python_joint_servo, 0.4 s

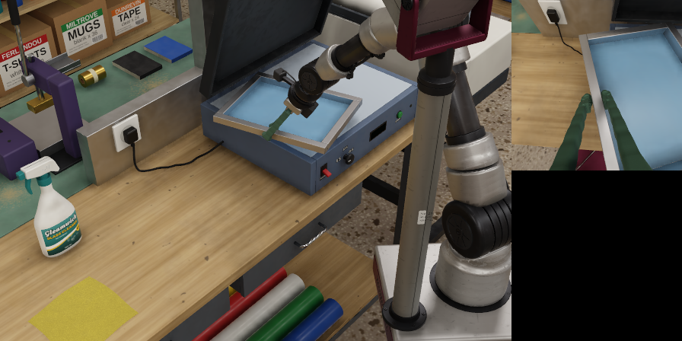R joints -27 26 16 111 -8 10 -14, 498 402 192, 36 42 -83, 85 -52 10, 19. Torso joints 247. Camera -1001 439 1274, 78 0 -63, -2 -100 -3
arm.servo_j([-0.467, 0.447, 0.271, 1.941, -0.134, 0.178, -0.252])
arm.gripper.move(0.019)
torso.move(0.247)

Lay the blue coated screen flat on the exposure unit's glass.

arm.servo_j([-0.463, 0.525, 0.138, 1.785, -0.133, 0.230, -0.186])
arm.gripper.move(0.001)
